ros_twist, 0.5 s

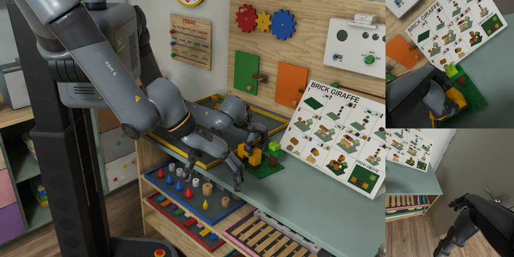R 395 -315 986, 0 0 -100, 100 0 0, 96, tips 17 -13 122, 29 106 123, 6 107 125, -18 107 121. L 529 153 783, 3 0 -100, -73 -68 -2, 42, tips 17 -17 123, 26 -75 125, 6 -75 124, -13 -41 59. Base. Camera 438 -987 1464, -11 88 -47, 99 12 -1

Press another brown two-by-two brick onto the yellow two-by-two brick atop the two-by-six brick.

right_twist: {linear: {x: 0.000, y: 0.000, z: 0.000}, angular: {x: 0.00, y: 0.00, z: 0.00}}
right_gripper: {position: 0.096}
right_thumb: {thumb_x: 0.000, thumb_y: 0.000, thumb_z: 0.000}
right_index: {index_x: 0.000, index_y: 0.000, index_z: 0.000}
right_middle: {middle_x: 0.000, middle_y: 0.000, middle_z: 0.000}
right_ring: {ring_x: 0.000, ring_y: 0.000, ring_z: 0.000}
left_twist: {linear: {x: 0.000, y: 0.000, z: 0.039}, angular: {x: 0.00, y: 0.00, z: 0.00}}
left_gripper: {position: 0.050}
left_thumb: {thumb_x: 0.000, thumb_y: 0.003, thumb_z: 0.000}
left_index: {index_x: 0.000, index_y: -0.005, index_z: 0.000}
left_middle: {middle_x: 0.000, middle_y: -0.003, middle_z: 0.000}
left_ring: {ring_x: 0.000, ring_y: -0.001, ring_z: 0.009}
cmd_vel: {linear: {x: 0.000, y: 0.000}, angular: {z: 0.000}}
